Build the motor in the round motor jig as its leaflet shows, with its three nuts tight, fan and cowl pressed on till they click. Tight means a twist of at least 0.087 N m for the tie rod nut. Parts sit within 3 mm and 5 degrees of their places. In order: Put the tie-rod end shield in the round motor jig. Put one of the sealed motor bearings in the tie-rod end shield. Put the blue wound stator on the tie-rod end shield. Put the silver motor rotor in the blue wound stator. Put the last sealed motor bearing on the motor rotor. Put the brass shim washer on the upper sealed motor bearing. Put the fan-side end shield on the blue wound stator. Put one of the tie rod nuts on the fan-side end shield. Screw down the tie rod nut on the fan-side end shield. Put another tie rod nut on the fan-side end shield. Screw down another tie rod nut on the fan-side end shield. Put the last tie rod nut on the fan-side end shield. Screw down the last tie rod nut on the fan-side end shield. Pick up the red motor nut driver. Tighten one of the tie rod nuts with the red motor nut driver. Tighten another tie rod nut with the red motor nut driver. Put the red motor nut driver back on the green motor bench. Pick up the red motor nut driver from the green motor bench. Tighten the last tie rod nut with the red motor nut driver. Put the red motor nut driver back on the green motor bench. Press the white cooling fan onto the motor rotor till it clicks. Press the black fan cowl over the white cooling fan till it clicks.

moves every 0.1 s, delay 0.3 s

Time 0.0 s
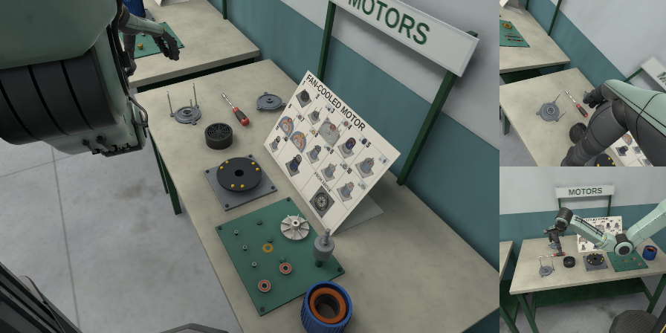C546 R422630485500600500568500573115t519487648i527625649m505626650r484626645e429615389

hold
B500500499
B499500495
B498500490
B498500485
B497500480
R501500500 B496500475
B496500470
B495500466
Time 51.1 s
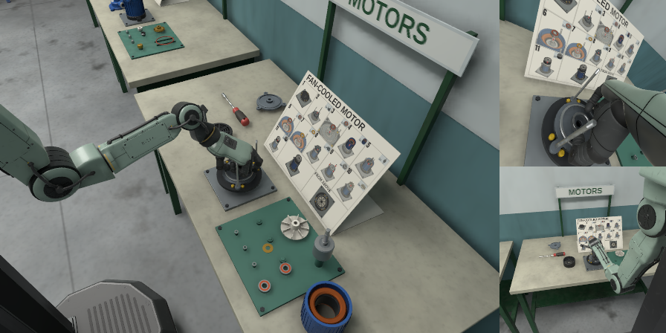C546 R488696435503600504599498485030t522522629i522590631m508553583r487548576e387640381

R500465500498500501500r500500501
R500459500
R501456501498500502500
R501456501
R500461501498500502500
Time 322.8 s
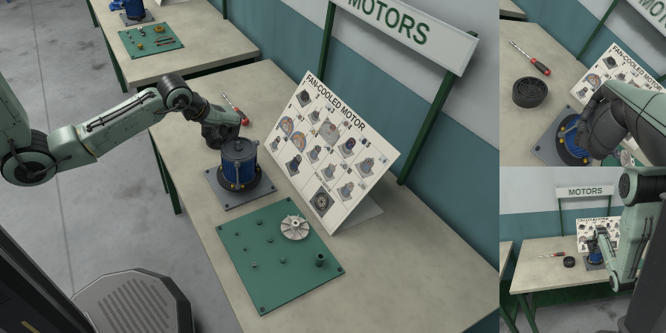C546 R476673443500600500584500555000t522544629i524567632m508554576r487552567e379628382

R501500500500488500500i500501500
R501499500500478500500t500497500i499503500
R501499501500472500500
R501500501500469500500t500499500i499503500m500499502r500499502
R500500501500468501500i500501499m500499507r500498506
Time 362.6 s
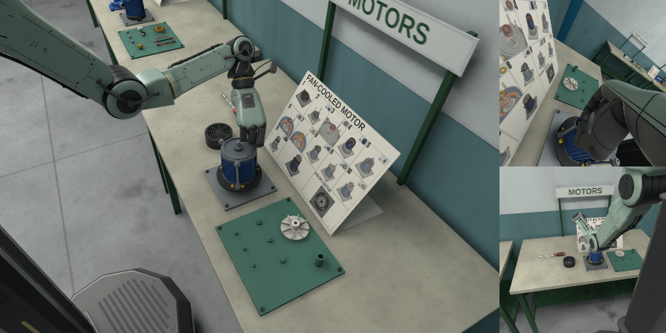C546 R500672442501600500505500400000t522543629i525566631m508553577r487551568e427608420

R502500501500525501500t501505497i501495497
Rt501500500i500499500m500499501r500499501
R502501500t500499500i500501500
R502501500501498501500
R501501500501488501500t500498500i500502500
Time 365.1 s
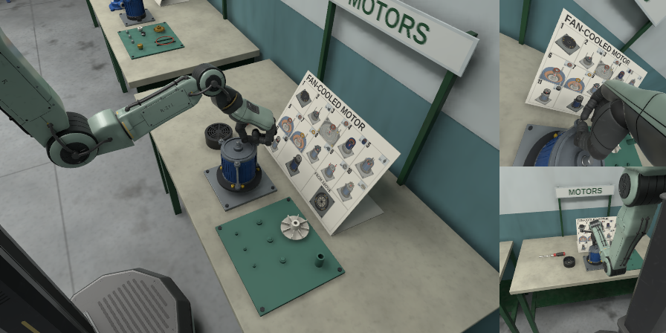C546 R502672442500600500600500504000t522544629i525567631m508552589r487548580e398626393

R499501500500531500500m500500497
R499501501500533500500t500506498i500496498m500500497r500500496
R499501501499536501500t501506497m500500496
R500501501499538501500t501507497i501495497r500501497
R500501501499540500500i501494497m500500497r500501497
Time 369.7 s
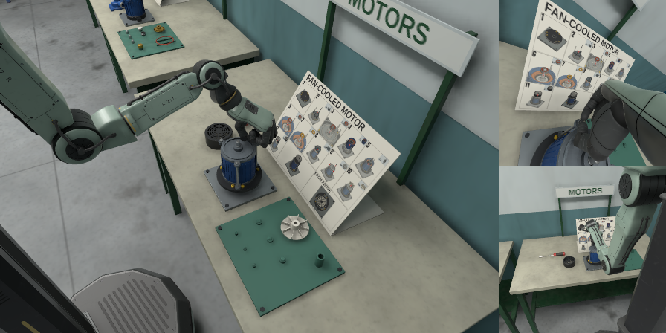C546 R502673441500600500596500471000t522543629i525566631m508552587r487548577e402625398

R500501502499540501500
R500501502499541501500t502509496i501493496m500501497r500501497
R501501502500541501500
R501501502500541501500t502510496i501491496m500501497r500501498
R501501502500540501500
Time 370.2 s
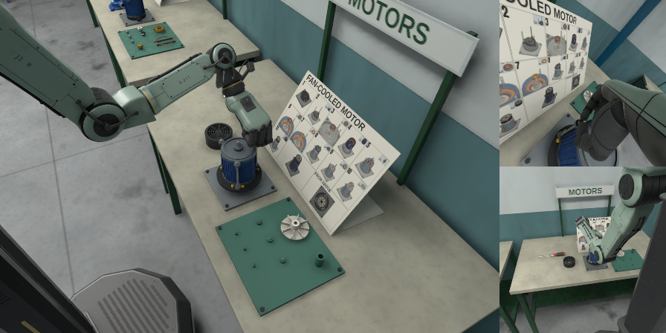C546 R501673442500600500553500415000t521543629i525566631m508552583r487550573e416617413

R502501502500538501500t503511495i502490495m500500498r500500498
R502501502500536501500
R502501501500534501500t503510495i502491495m500500498
R502501501500522501500t501504498i501496498m500500499
R503501500t500499500i499500500m500500501r500500501
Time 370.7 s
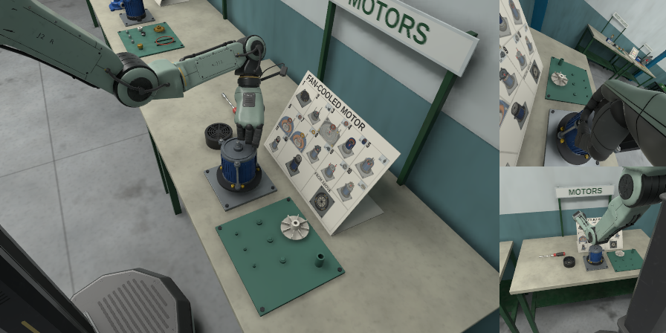C546 R500673443501600500481500402000t521543629i525566631m508553579r487551570e436601424

R502501500501500501500i499501500
R502501500501497501500i500501500
R501501499500486500500t500498500i500502500
R500500499500473500500t500497500i500502500
R499500499500467500500t500498500m500500501r500500501
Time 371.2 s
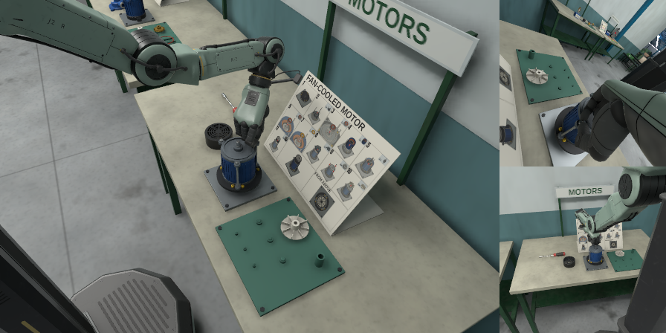C546 R501673443500600500457500410000t520542629i524567631m508553579r487550570e441595425

R499500499500464500500i500502500m500500502r500500502
R499500499500461499500t501502500m500499506r500499505
R500501498500460499500m500500506r500499506
R501501499500459499500m499500506r500499506
R501500499500458499500t501501500m499500504r500499504
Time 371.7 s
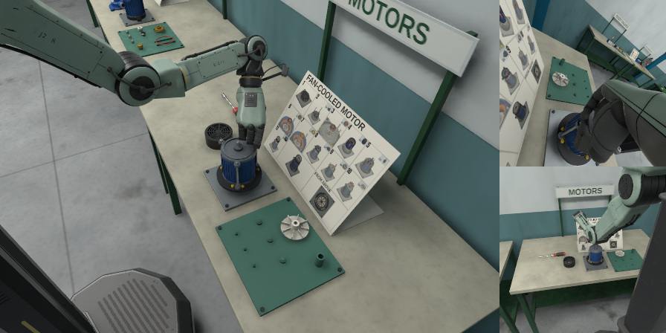C546 R501673442499600500510500401003t520540629i524570631m508553581r487550572e424611418

R501500498500459499500
R501500498500460499500
R501500499501461499500t501501499
R501501500501463500500
R502500500501466499500
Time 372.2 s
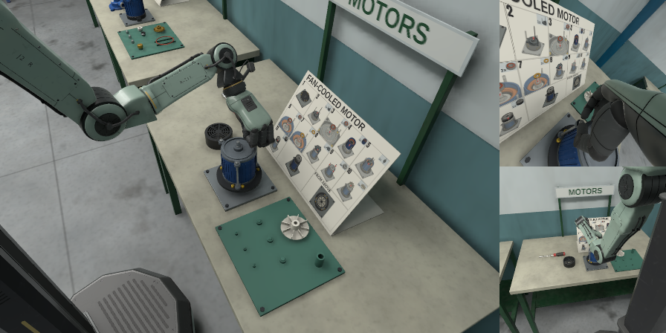C546 R502673442499600499577500436001t522541629i525571631m508553588r487549579e407622404

R502500500501468499500
R501500500501472499500t499500500i500497499m500500501r500500501
R501500499501485499500i500494499
hold
Ri500495500
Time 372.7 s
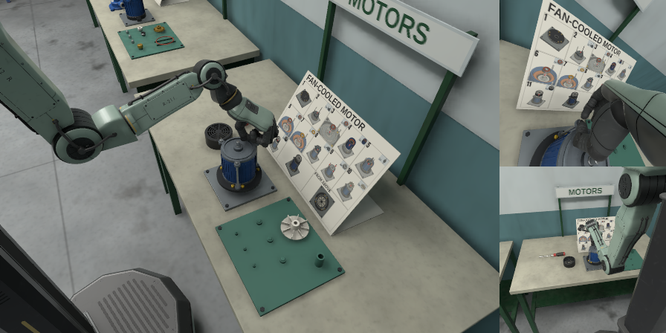C546 R502673442499600499600501497001t523542628i525571631m508552588r487549579e399626394

Rt500501500i500499500
Rt501505498i501497498m500500498r500500498
Rt501504498m500500497r500500497
Rt501505498m500500497r500500496
Rt501505498i501496498m500500497
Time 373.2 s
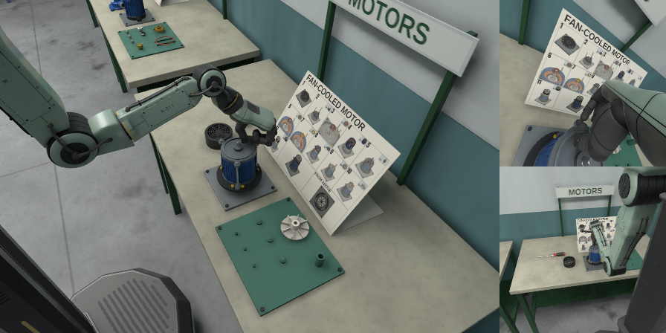C546 R502673442500600500600500504000t522542629i525566631m508552589r487549580e398626393

Rt501506498i501495498m500500497r500501497
R499500501500501501500m500500497r500501497
R499500501500510500500t501507497i501494497m500500497
R499501501500522500500
R499501501500529500500t502508496i501492496m500500497r500501498
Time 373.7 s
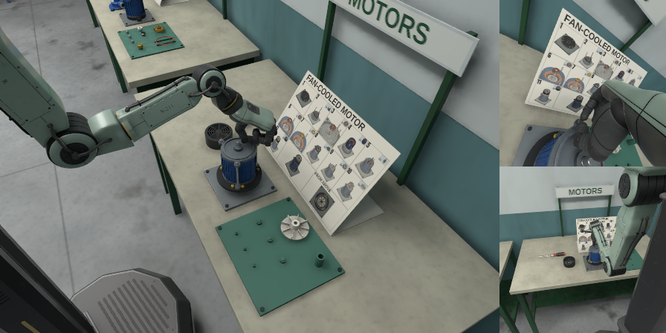C546 R502673441500600500600500504000t522542629i525566631m508552584r487549575e398626393

R499501501499532500500
R499501502499535501500t503510496i501491496m500501498r500501498
R499501502499538501500
R499501502499540500500t503511495i501490495m500501498r500500498
R499501502499541500500
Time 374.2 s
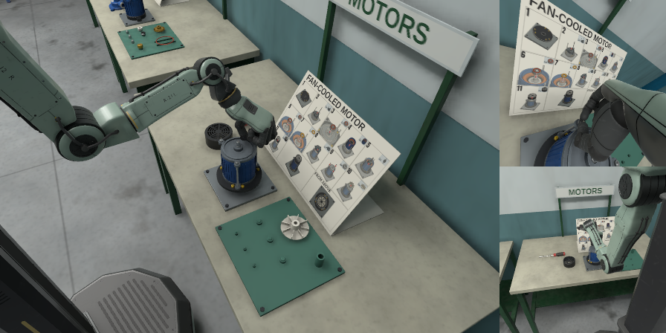C546 R502673441500600500591500459000t521543629i525566631m508553580r487550572e404624401

R500501503500542501500t504512494i501490494m500500498r500501498
R500501503500541501500
R501501503499540501500
R501501503499539501500m500500498r500500499
R502501503500537501500
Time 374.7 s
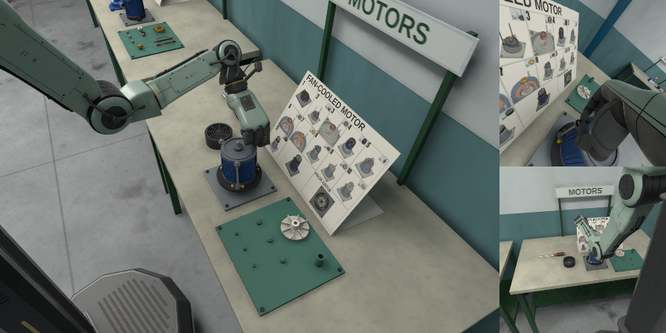C546 R501673442500600501536501407000t520543629i525565631m508554578r487551569e420614416

R502501502500536501500
R502501502500534501500t504510495i502492496
R503501501500521501500t502504498i501497498
Rt500499500i500501500m500500501
R502500500500499500500
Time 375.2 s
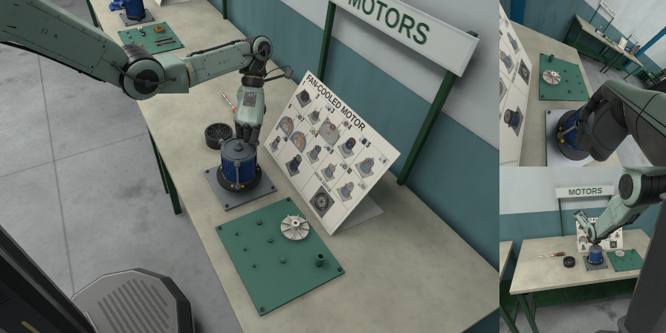C546 R500673443500600500467500406000t520543629i525566631m508554576r487551568e440597425

R502500500500496500500t500498500
R501501500500485500500t500498500i500501500
R500501499501472500500t500497500i500502500
R499500499500466500500t500499500
R499500499500464500500i499501500
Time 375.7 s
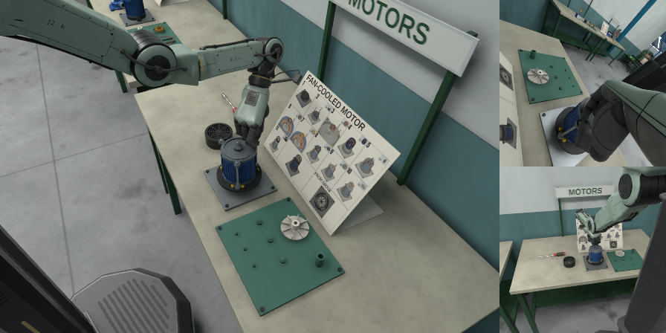C546 R501673443500600500461500408000t520542629i525567631m508554576r487551568e439598425

R500500499500461500500t501501500i499502500m500499506r500498505
R500501498500460499500t502502500m500500507r500497508
R500501498500459499500m500500507r500497508
R501500498500459499500m500500503r500499506
R501499499500459499500m500500503r500500504
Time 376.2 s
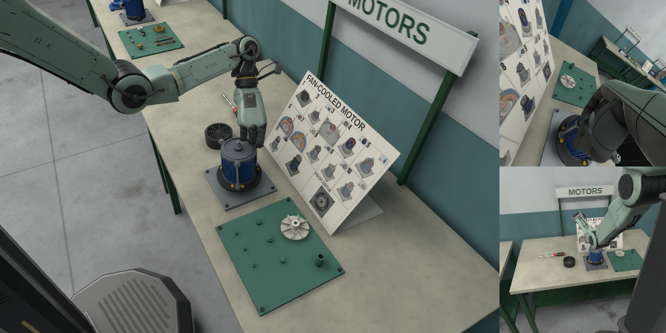C546 R501673442499600500527501404001t521541629i524570631m508553580r487550570e420614415

R501500499500460499500m500500503
R501501499501461499500
R501500499501463499500m500500503
R501500499501466499500
R501500499501468499500m500500502
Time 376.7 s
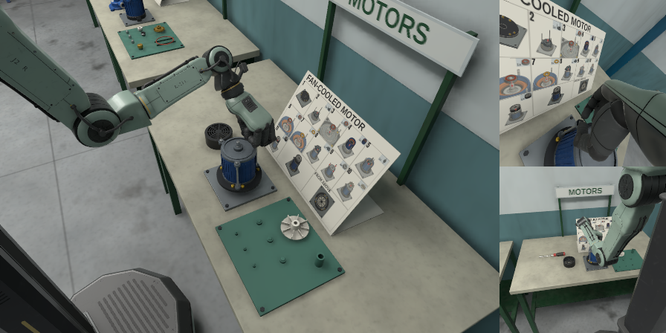C546 R502673442499600499586501450001t522542629i524571631m508553586r487548579e404624401

R501500500501474499500t500503500i500497500m500500502r500500501
R501500500501487499500t500505500i501495500
hold
R500501500500502500500t500499500i501495500
R500501500500508500500t500501499i500498499
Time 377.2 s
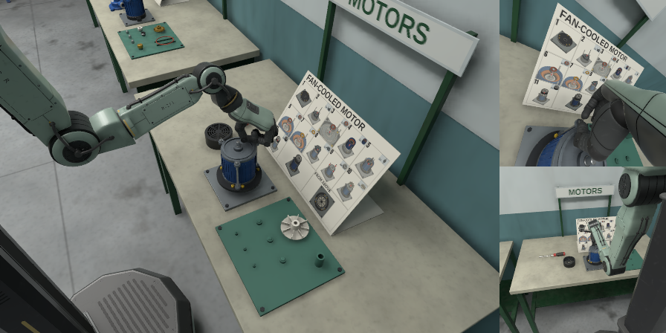C546 R502673442500600500600500504000t522543629i524569631m508552589r487548579e398626393

R500501499500519500500t501504497i500496497m500500498r500500498
R499501499500528500500m500500496r500500497
R499501500500532500500t501506498i501496498r500500496
R499501501500534500500m500500496r500500497
R499501501499537501500t501507498i501495498m500500496r500501497
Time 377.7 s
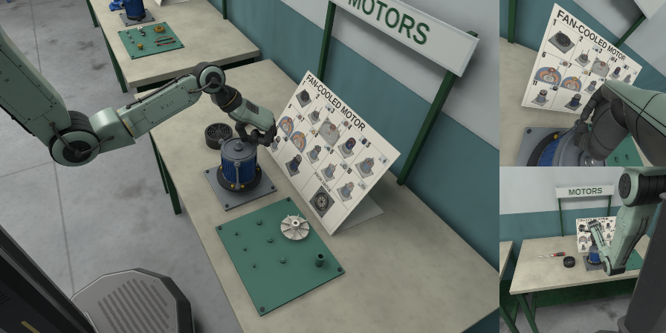C546 R502673442500600500599500485000t522543629i525566631m508553589r487548579e400625396

R500501501499539501500t501507497i501494497r500501497
R500501502499540501500
R500501502499541501500t501508496i501493496m500500498r500501497
R501501502500541501500
R501501502500540500500t502509496i502492496m500500497r500501498
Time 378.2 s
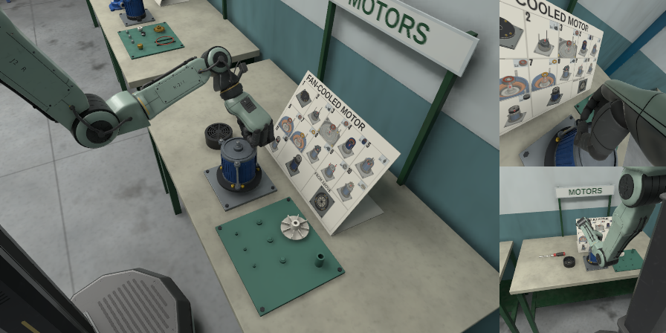C546 R501673442500600500566500425000t522544629i525567631m508553583r487549574e412619409

R501501502500540501500
R501501502500538501500t502511495i502491495m500501497r500500498
R502501501500536501500
R502500501500535501500t502511494i502489494m500501498r500501498
R502500500500525501500
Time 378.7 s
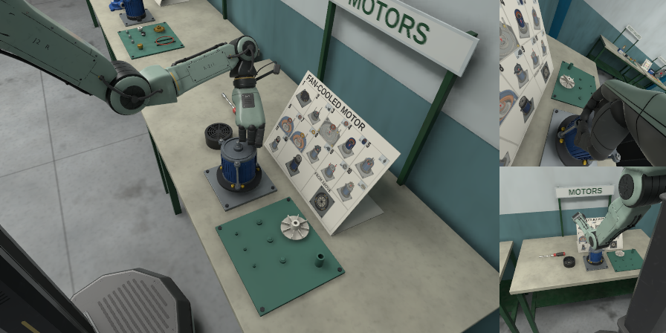C546 R500673443501600500496500400000t522544629i525567631m508553579r487551571e431605422

hold
R502500499501502501500
hold
Rt502511495m500500499r500500499
Rt501505498i500495498
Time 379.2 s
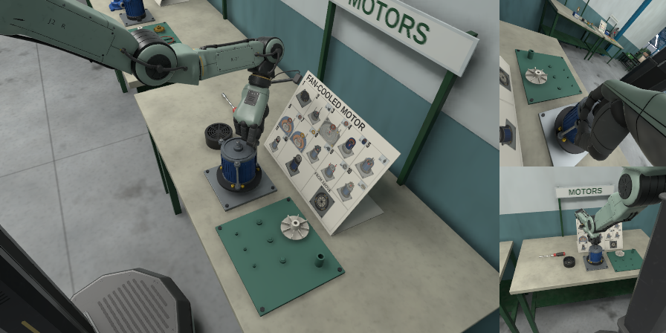C546 R500673443500600499455499411000t522544629i528566631m508554577r487552569e442594426

R502501499501498500500t500499500i500501500m500500501r500500501
R502501499m500500501r500500501
R502501499500497500500
R501500500500487500500t500498500i500502500
R500500500500474500500t500498500i500503500
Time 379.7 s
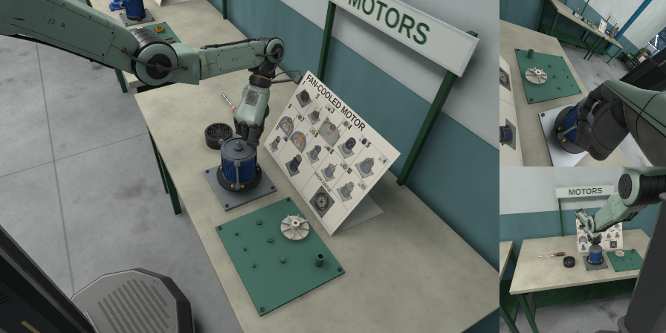C546 R501673443500600500456500410000t521544629i528566631m508554577r487552569e441595425

R499500499500467500500t501499500i499503500m500499504r500499503
R499500498500464500500t501500500i498502500m500499507r500498506
R499501499500462500500i498501500m500500507r500499506
R500501499500460499500i498501500m500500507r500499506
R501500499500459499500m500499505r500499505
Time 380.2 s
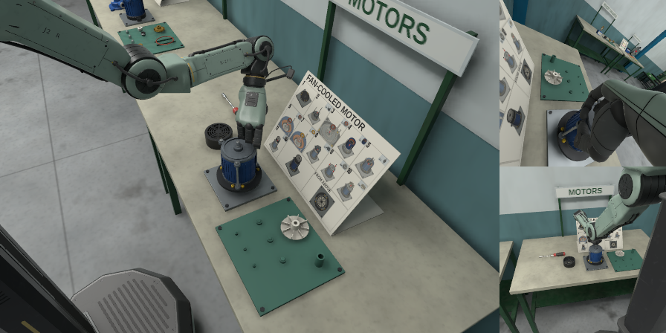C546 R501673443499600500495500400001t522541629i527570631m508553580r487551570e429607421

R501500498500458499500m500499504
R501500498500459499500r500499502
R501500499501460499500
R501500500501461499500
R501500499501463499500
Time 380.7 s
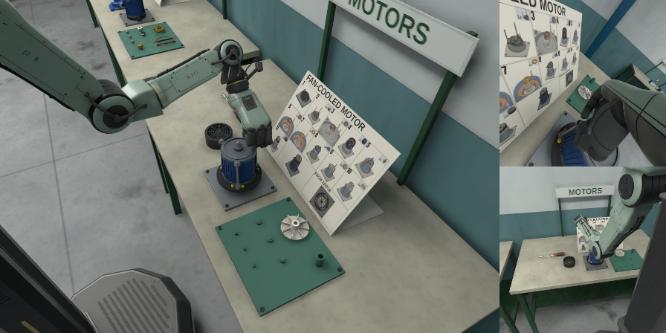C546 R501673442499600500565500424001t522542629i525571631m508552589r487549579e410620407

R501500499501465499500
R501500500501467499500
R501500500501471499500i500497500
R501500500501484500500i500494500
hold
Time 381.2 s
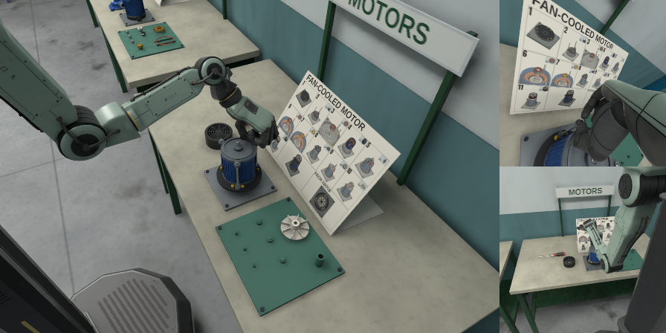C546 R502673442499600500599501484001t522542629i525571631m508552589r487548579e399626395

R500500500500502500500i500494500
R500500500500506499500t500502499i500498499
R499500500500516500500t501505498i501497497m500500498r500500498
R498501500500526500500m500500497r500500497
R499501501500531500500t501506498i501495498m500500496r500500497
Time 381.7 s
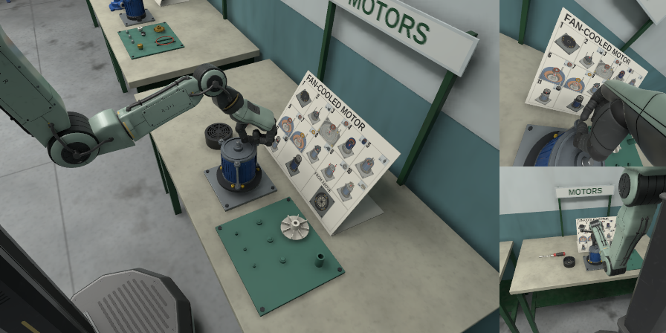C546 R502673442500600500600500502000t522542629i525565632m508552589r487548579e399626394

R499500501500534500500m500500496r500500497
R499500501499537500500t501506498i501494498m500500497r500501497
R499501502499538501500t500507497i501494497m500500497r500501497
R500501502499539501500t500508496i501493496m500500497r500501497
R500501502499541501500
